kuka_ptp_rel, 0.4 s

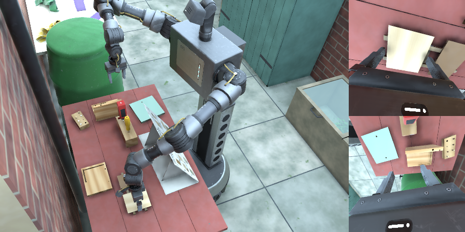R joints 116 47 -117 134 -72 8 90, 401 -300 283, 0 0 -100, 99 -11 0, 70. L joints 80 14 -126 44 -55 18 -66, 641 280 37, 0 0 -100, -26 -97 0, 110. Torso joints 836. Base. Camera 990 997 1576, -40 -52 -75, -81 58 4

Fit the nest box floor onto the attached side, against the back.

R: PTP_REL {A1 -0.02, A2 -0.04, A3 0.00, A4 -0.10, A5 0.00, A6 0.03, A7 -0.06}
L: PTP_REL {A1 -1.32, A2 -0.96, A3 -0.67, A4 -2.43, A5 0.84, A6 0.85, A7 -0.54}
